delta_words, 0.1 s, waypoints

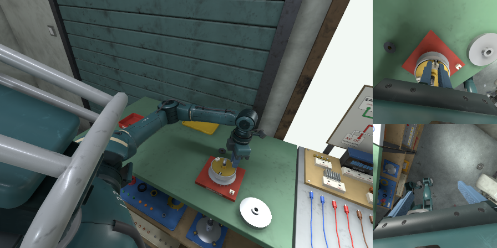R 207 311 -128, 0 100 0, 17 0 -98, 110. L 217 534 494, 0 100 0, 1 0 -100, 16. Base. Camera 633, 3 58 81, 100 -4 0

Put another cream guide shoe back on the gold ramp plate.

R up 1 L down 2 near 3 tipnear 1 close 16 B500499501
